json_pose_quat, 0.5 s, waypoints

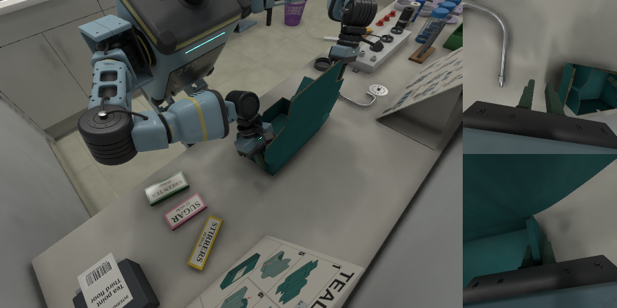R 562 -124 19, 46 0 -89, 0 -100 1, 9. L 541 259 92, 14 -34 -93, -4 -94 33, 22. Base. Camera 773 -435 595, -45 38 -81, 70 71 -5
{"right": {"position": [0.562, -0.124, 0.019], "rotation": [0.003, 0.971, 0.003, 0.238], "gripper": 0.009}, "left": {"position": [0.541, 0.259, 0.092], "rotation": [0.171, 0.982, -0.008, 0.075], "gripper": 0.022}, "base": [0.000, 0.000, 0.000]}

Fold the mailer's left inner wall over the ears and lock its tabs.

{"right": {"position": [0.565, -0.125, 0.004], "rotation": [0.005, 0.967, 0.002, 0.254], "gripper": 0.000}, "left": {"position": [0.552, 0.205, 0.085], "rotation": [0.200, 0.975, -0.016, 0.094], "gripper": 0.048}}
